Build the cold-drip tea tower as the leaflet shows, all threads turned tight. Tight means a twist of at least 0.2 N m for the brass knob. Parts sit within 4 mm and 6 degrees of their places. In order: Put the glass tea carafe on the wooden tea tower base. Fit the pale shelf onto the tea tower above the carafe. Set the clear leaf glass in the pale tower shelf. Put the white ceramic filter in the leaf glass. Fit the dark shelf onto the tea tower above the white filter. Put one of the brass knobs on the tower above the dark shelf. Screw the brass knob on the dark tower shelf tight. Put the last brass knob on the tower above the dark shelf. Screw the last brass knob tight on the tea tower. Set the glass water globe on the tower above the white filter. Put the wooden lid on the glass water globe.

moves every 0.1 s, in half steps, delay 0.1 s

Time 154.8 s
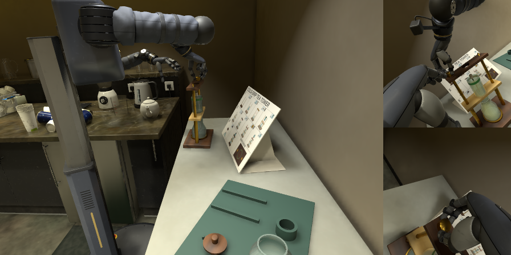C522 R504551553500600501593500537019t515530624i525564625m505564624r490543556l478542551e508497468 L465548574539583460425554539096t515512623i521394624m504394625r487393622l472396602e355542588

Rt499497499i500503499m500505500
R499502498500500500500i500503500
Rt500497500
Rt501497501i499502501m501499501r500500503l500499501
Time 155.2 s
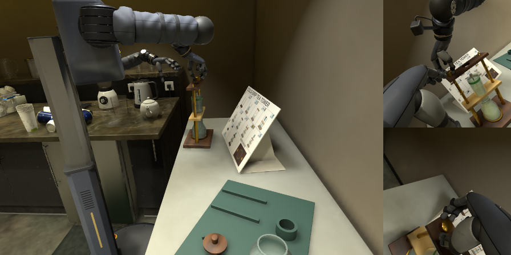C522 R503552554500600500593500537026t512527623i525567624m505570624r490543556l478542551e508497468 L464548575539583460425554539096t515512623i521394624m504394625r487393622l472396602e355542588

Rt502498501m501499501r500499504l501498505
Rt503499501r500498507l501499504
Ri500501500r500499504l501498504
Ri500501500m500501500r500500503l501498503
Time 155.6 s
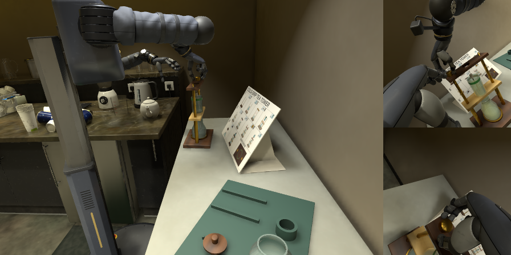C522 R503551554500600500593500537030t514524624i524569625m506569625r490542561l478540555e508497468 L464548575539583460425554539096t515512623i521394624m504394625r487393622l472396602e355542588

R502498499t501495500i500505500m500505500r500500502
R502476499t500494500i499506500m500506500r500500502l500500502
R504456489t500495500
R515462458500498500500i500502500r500499501
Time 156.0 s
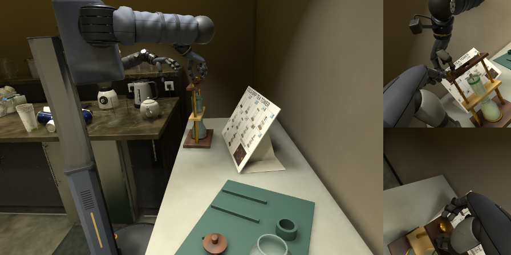C522 R504549553500600500593500537038t515521624i524573625m506573625r490541564l479538558e508496468 L464548575539583460425554539096t515512623i521394624m504394625r487393622l472396602e355542588

R527482425r500499501l500501501e532480424
R534500404
R536508398498498501500r500500501
R535516396
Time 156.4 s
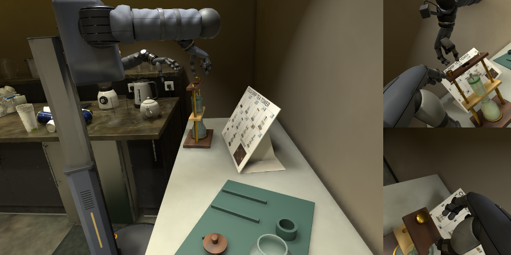C522 R509544540500600501592500538042t515519624i524575625m506575625r490540565l478539559e514493454 L464548575539583460425554539096t515512623i521394624m504394625r487393622l472396602e355542588

R532520398500498500500e513502388
R529522401500498500500
R525522409
R515518442498498501500
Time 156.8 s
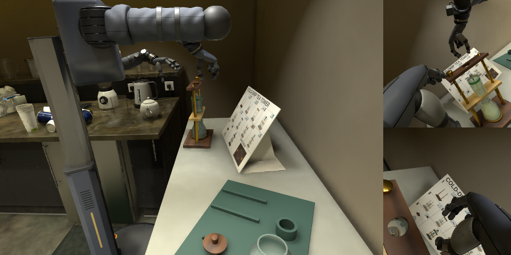C522 R517548515500600500592500540042t515518624i524575625m506575625r490540566l478539559e517495425 L464548575539583460425554539096t515512623i521394624m504394625r487393622l472396602e355542588

R504508479
R500502500
hold
hold
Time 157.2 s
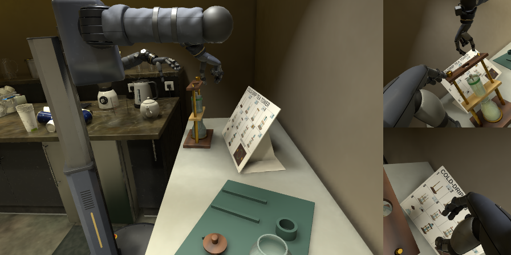C522 R518549510499600500591500541042t515518624i524575625m506575625r490541566l478539559e517495422 L465548574539583460425554539096t515512623i521394624m504394625r487393622l472396602e355542588

hold
Re498514501
Re493556498
Re488584497
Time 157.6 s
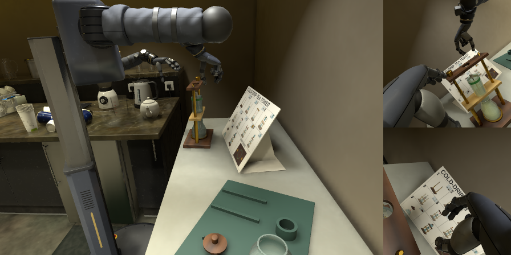C522 R518549510500600500591500541042t515518624i524575625m506575625r490541566l478539559e517496422 L464548575539583460425554539096t515512623i521394624m504394625r487393622l472396602e355542588

Re481590502
Re478588507
Re471588512
Re466588519
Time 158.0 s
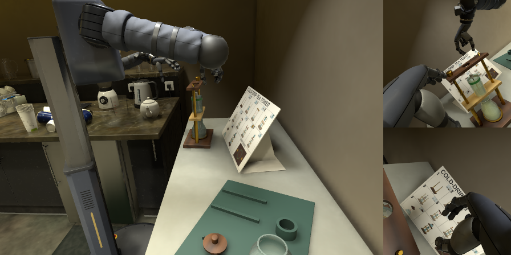C522 R518549510499600500591501541042t515518624i524575625m506575625r490540566l478539559e513515422 L464548575539583460425554539096t515512623i521394624m504394625r487393622l472396602e355542588

Re462584522
Re458582528
Re452578533
Re447574539
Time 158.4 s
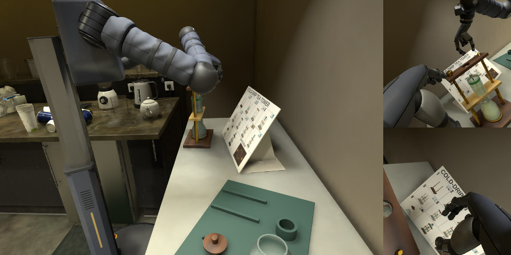C522 R518549510499600500591501541042t515518624i524575625m506575625r490540566l478539559e505534426 L464548575539583460425554539096t515512623i521394624m504394625r487393622l472396602e355542588

Re442568543
Re440564547
Re437558552
Re434552555
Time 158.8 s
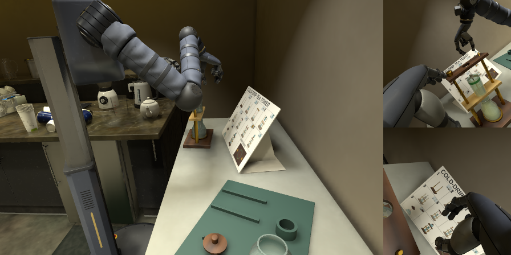C522 R518549510499600500591501541042t515518624i524575625m506575625r490541566l478539559e492549435 L464548575539583460425554539096t515512623i521394624m504394625r487393622l472396602e355542588

Re441538549
R500504500
hold
hold
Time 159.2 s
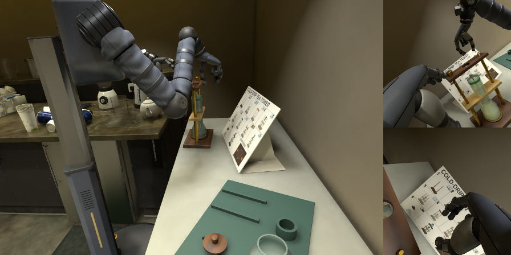C522 R518549510499600500591501541042t515518624i524575625m506575625r490540566l478539559e481557444 L464548575539583460425554539096t515512623i521394624m504394625r487393622l472396602e355542588

hold
R501504492
R508514458e509502447
R517526421e504506405
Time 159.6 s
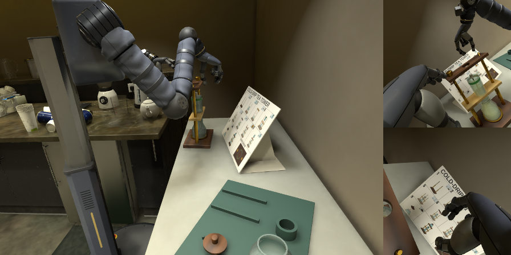C522 R518550510500600500591500541042t515518624i524575625m506575625r490541566l478539559e481557444 L465548575539583460425554539096t515512623i521394624m504394625r487393622l472396602e355542588

R519534398500498500500e486512394
R518538394
R514540398500498500500
R509542404
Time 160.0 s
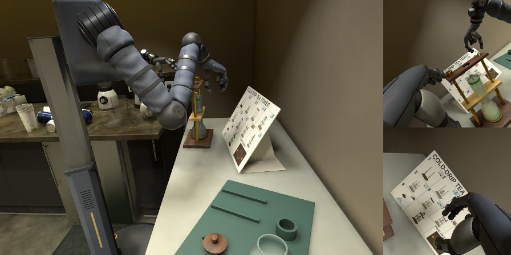C522 R522556490500600500591500541042t515518624i524575625m506575625r490541566l478539559e478559422 L465548574539583460425554539096t515512623i521394624m504394625r487393622l472396602e355542588

R505546407
R503548404500498500500
R499548402
R496548401
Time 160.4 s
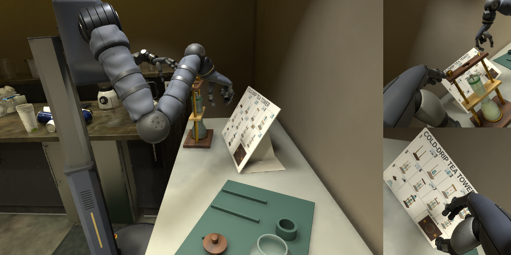C522 R524565469500600500590500543042t515518624i524575625m506575625r490541566l478539559e466559399 L464548575539583460425554539096t515512623i521394624m504394625r487393622l472396602e355542588

R495550402
R491550405
R487548406
R484548406
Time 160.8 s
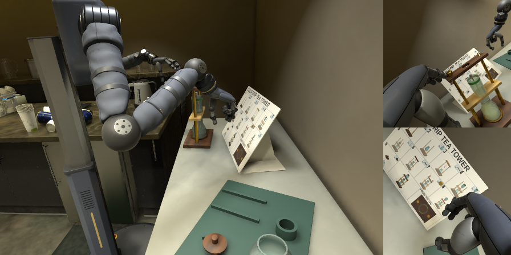C522 R522575448500600500590500543042t515518624i524575625m506575625r490540566l478539559e450553380 L464548575539583460425554539096t515512623i521394624m504394625r487393622l472396602e355542588

R483546404
R482546402e422470469
R483544401e426474480
R481542401e436468479
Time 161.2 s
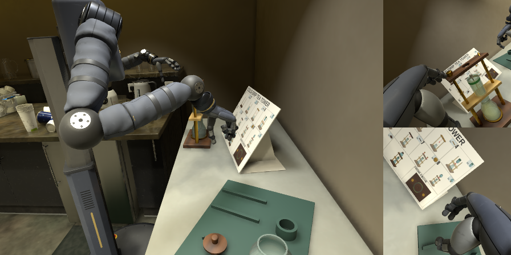C522 R519585427500600500590500543042t515518624i524575625m506575625r490540566l478539559e433545370 L464548575539583460425554539096t515512623i521394624m504394625r487393622l472396602e355542588

R481538401
R481536401
R481534401
R482534400
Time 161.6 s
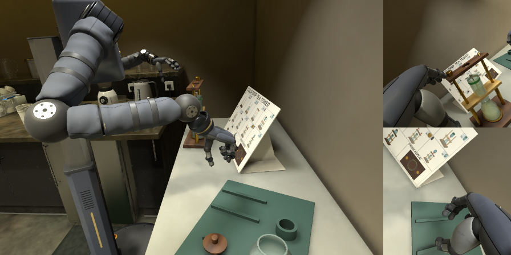C522 R515593405500600500590500543042t515518624i524575625m506575625r490540566l478539559e420537365 L464548575539583460425554539096t515512623i521394624m504394625r487393622l472396602e355542588

R481532398497500500500e476470489
R481532398e476490501
R481530398e477514516
R482530400e487518516
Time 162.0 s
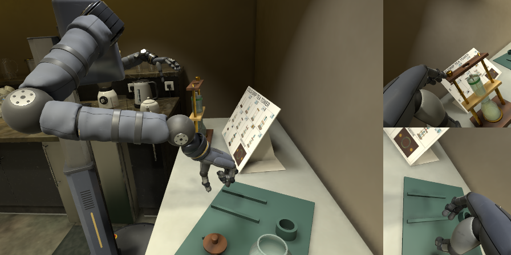C522 R511600383500600500590500543042t515518624i524575625m506575625r490540566l478539559e414531363 L464548575539583460425554539096t515512623i521394624m504394625r487393622l472396602e355542588

R481530401
R481530398
R484530398
R484534406
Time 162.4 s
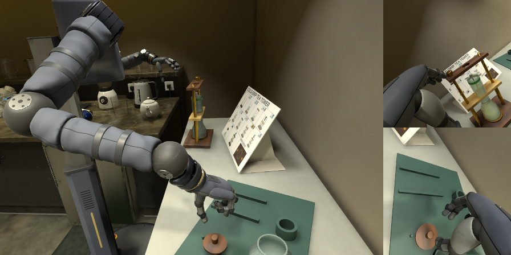C522 R507606361500600500590500543042t515518624i524575625m506575625r490540566l478539559e413534365 L464548575539583460425554539096t515512623i521394624m504394625r487393622l472396602e355542588

R486540424
R490544449
R496530475
hold
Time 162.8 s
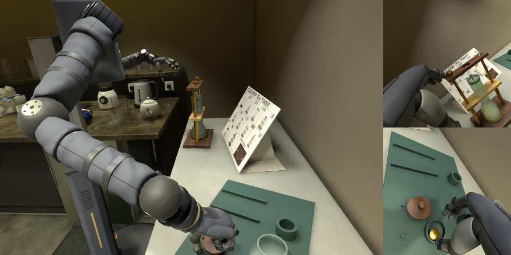C522 R504614344500600500590500543042t515518624i524575625m506575625r490540566l478539559e419537366 L464548575539583460425554539096t515512623i521394624m504394625r487393622l472396602e355542588

hold
hold
R500518500500498500500t500504500i500496500m500496500
R502536499t500505500i500498500m500498500
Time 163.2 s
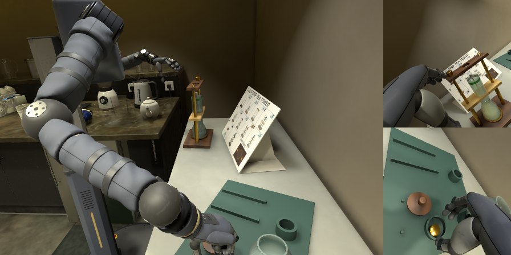C522 R504615343500600499590500543042t515518624i524575625m506575625r490540566l478539559e420538366 L464548575539583460425554539096t515512623i521394624m504394625r487393622l472396602e355542588

R503540498t500503500i500498500m500497500
R502536499502500499500t500505499i499497499m500497499r500500499
R500534500t501512497i499494499m500494498r500500497l501500498
R498532501t500502500i500499500m500499500r500499500l501500500
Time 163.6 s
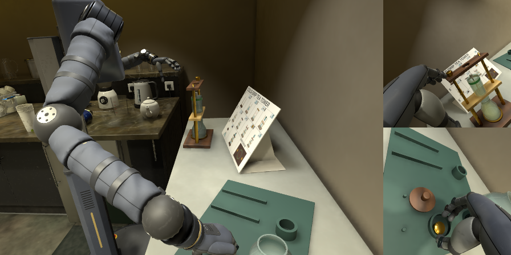C522 R505622343500600500590500544034t515523624i524572625m506572625r490541566l478539559e424542368 L465548575539583460425554539096t515512623i521394624m504394625r487393622l472396602e355542588

R500520500t500495501m500502501r500500501
Rt500492502
Rt500499502i500497501m500496501
Rt500500501
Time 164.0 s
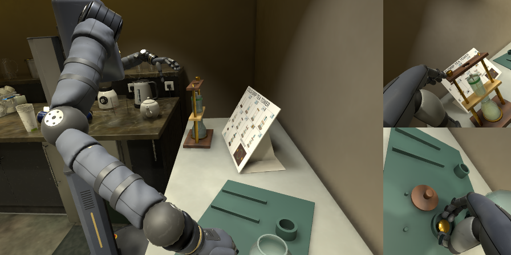C522 R505625344501600500590499544028t515528623i524570625m506571625r490540566l479539559e426544369 L464548575539583460425554539096t515512623i521394624m504394625r487393622l472396602e355542588

Rt500501501i500495500m500495500
Rt500502501i500494500m500494500
Rt499497501i500494500m500499500
Rt500502499i500498499m500498498
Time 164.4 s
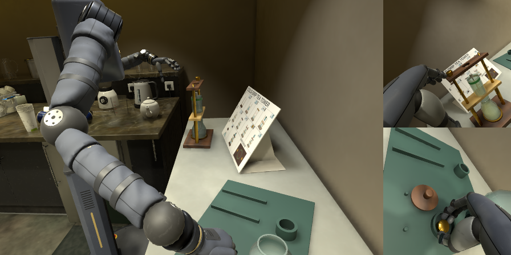C522 R505625343501600500590499544022t516529624i524566626m506566626r490540566l479539559e426544369 L464548575539583460425554539096t515512623i521394624m504394625r487393622l472396602e355542588

Rt501510497i499495498m500494497r500500498l500500498
Rt502519494i499492497m499491496r500500497
Rt502520494i498491497m499491497r500500497l501500497
Ri498490497m500491497r500500497
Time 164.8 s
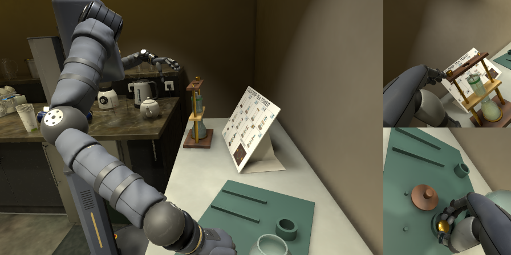C522 R505625343501600500590500544019t516530623i524564625m506564625r490540564l479539558e426544369 L464548575539583460425554539096t515512623i521394624m504394625r487393622l472396602e355542588

Rr500500497l501500498
Rr500500497l500500498
Rt501519494r500500497l500500498
R498498501501498502500
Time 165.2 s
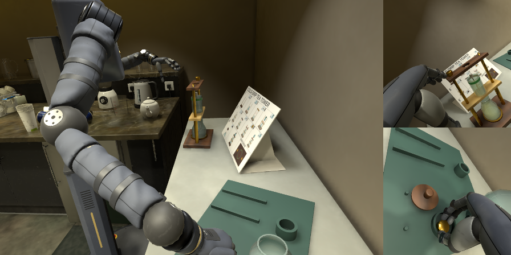C522 R505625343501600500590500544019t516530624i523564625m507564625r490540561l479539555e426544369 L464548575539583460425554539096t515512623i521394624m504394625r487393622l472396602e355542588

R499472506501496502500r500501497l500501498
R499448524502484499500
R492440555502466499500t502516495i499491498m499491497l500501498
R489440580500452500500e474464480
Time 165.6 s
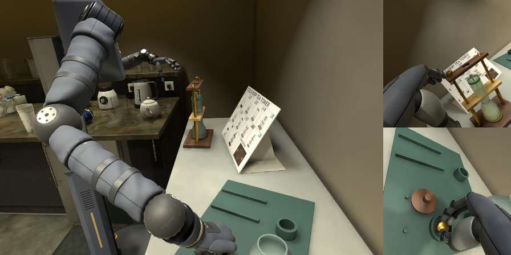C522 R505619345500600500587500549012t515534623i523561625m507562624r490541558l479540553e423541367 L465548574539583460425554539096t515512623i521394624m504394625r487393622l472396602e355542588

R489444590500446500500r499501499l500501499e483464478
R492450593501446502500
R493452595501444502500
R496452595501444502500t503517494i499493497r500502499
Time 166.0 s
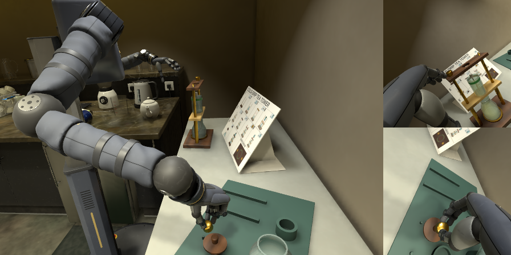C522 R502607364500600500563500577012t514534624i523559625m506561624r490542556l478541551e418534363 L464548575539583460425554539096t515512623i521394624m504394625r487393622l472396602e355542588

R497452596501446502500
R497452599501446502500
R497452599503446500500e542474479
R500452597503448500500
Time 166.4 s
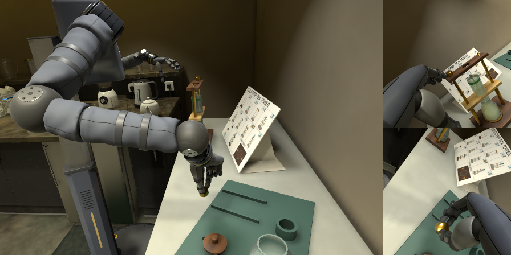C522 R501596385499600499527501596011t514534624i523559624m506561624r490543556l478541551e422529359 L464548575539583460425554539096t515512623i521394624m504394625r487393622l472396602e355542588

R501454598501448502500
R502456600500448500500
R501456598500448500500
R501456598501448502500
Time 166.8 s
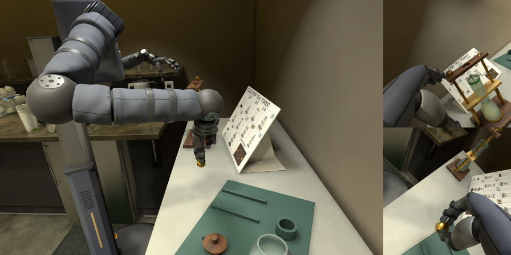C522 R501586406499600499487501599011t514533624i523559624m506561624r490543556l478541551e436524356 L464548575539583460425554539096t515512623i521394624m504394625r487393622l472396602e355542588

R501458598503448500500e612456501
R501462588503454500500e609454509
R500470571501462502500e583482519
R500474561500468500500e559522530
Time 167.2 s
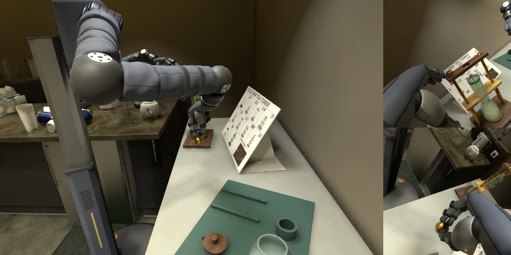C522 R500576427499600499451501587011t514533624i523559624m506561624r490543556l478541551e459515356 L464548575539583460425554539096t515512623i521394624m504394625r487393622l472396602e355542588

R500476561502470499500
R499472570503464500500
R499470580501458502500
R502464590500454500500
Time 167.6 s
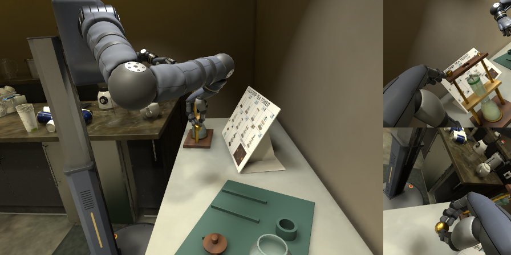C522 R500570440499600499430500572011t514533624i523559624m506561624r490543556l478541551e471524365 L464548574539583460425554539096t515512623i521394624m504394625r487393622l472396602e355542588

R501460598500450500500e592536604
R498460601500446500500e601502606
R498460601502446499500e598480609
R497458599502446499500e592466614
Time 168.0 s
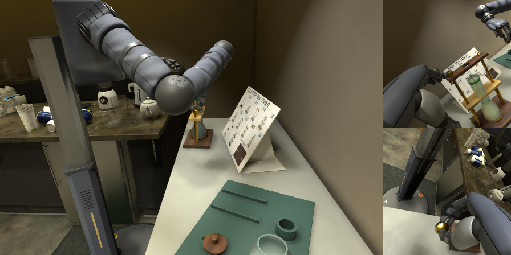C522 R499562461500600498409500541011t514533624i523559624m506561624r490543556l478541551e490533388 L465548575539583460425554539096t515512623i521394624m504394625r487393622l472396602e355542588

R497458599500446500500e583452618
R498458601500448500500e572440621
R498458601501448502500e560428625
R495460601503448500500e546422627
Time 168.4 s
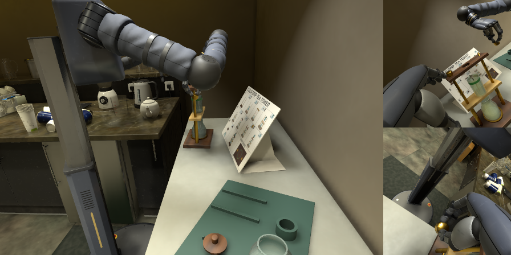C522 R499553483500600498400501501011t514533624i523559624m506561624r490543556l478541551e508523414 L464548575539583460425554539096t515512623i521394624m504394625r487393622l472396602e355542588

R497460599502448499500e532414628
R497462596502450499500e517408629
R498468591502452499500e501412621
R498488572502464499500e491430596
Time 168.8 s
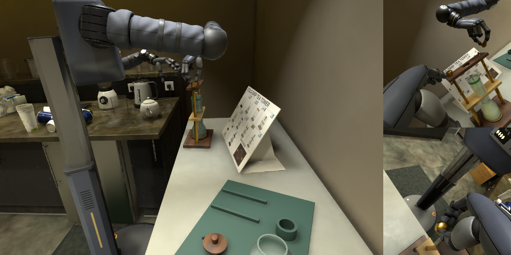C522 R498544504501600498407500463011t514533624i523559624m506561624r490543556l478541551e515505441 L464548575539583460425554539096t515512623i521394624m504394625r487393622l472396602e355542588

R499514544500478500500e489460554
R501522517500490500500e494484528
R501514502e498494504
hold
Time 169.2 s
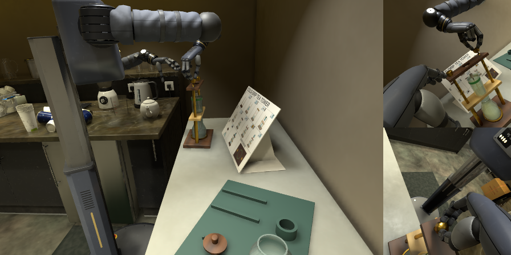C522 R498544516501600498416500446011t514533624i523559624m506561624r490543556l478541551e513495456 L464548575539583460425554539096t515512623i521394624m504394625r487393622l472396602e355542588

hold
hold
R497502500504500502500
R496506495505500503500e505494483
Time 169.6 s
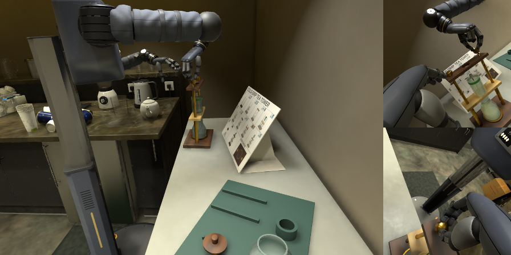C522 R498545515501600499416500446011t514533624i523559624m506561624r490543556l478541551e513495456 L464548575539583460425554539096t515512623i521394624m504394625r487393622l472396602e355542587

R499508493504500505500e504486489
R501508494e502488499
hold
R497504500
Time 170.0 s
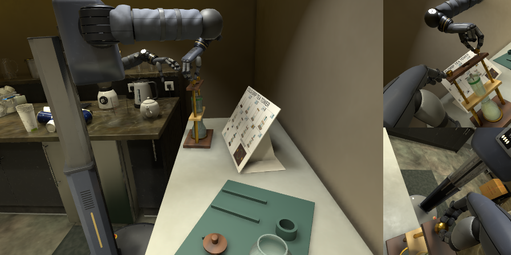C522 R498545515499600502416500446011t514533624i523559624m506560624r490543556l478541551e514493454 L464548575539583460425554539096t515512623i521394624m504394625r487393622l472396602e355542588

hold
R494502499
R496500498
R498500497
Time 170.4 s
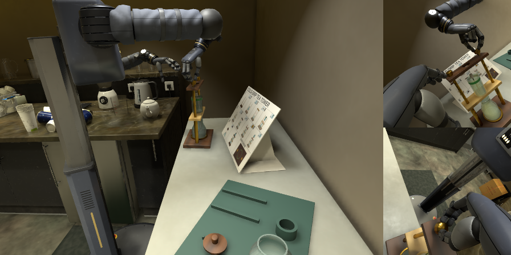C522 R498546515499600501416500446011t514533624i523559624m506560624r490543556l478541551e514493454 L465548575539583460425554539096t515512623i521394624m504394625r487393622l472396602e355542588

R499502496
hold
hold
R499504498
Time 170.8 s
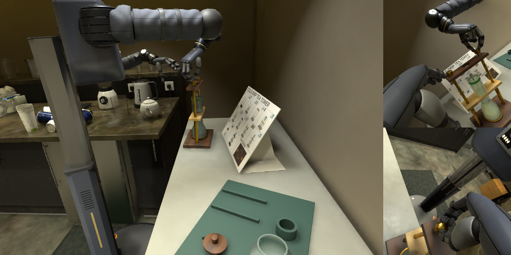C522 R498546515499600501416500446011t514533624i523559624m506560624r490543556l478541551e514493454 L465548575539583460425554539096t515512623i521394624m504394625r487393622l472396602e355542588

hold
hold
hold
R496506498500500497500
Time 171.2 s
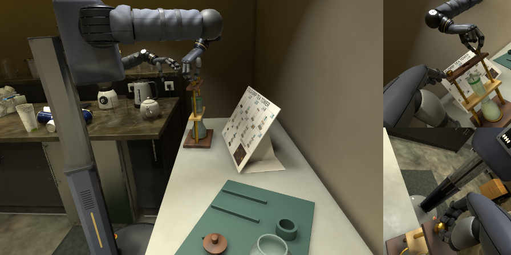C522 R498546515499600501416500446011t514533624i523559624m506560624r490543556l478541551e514493454 L465548575539583460425554539096t515512623i521394624m504394625r487393622l472396602e355542588

R496510498498502494500
R495510497498502494500
R493514498498508494500
R497514500498542497500
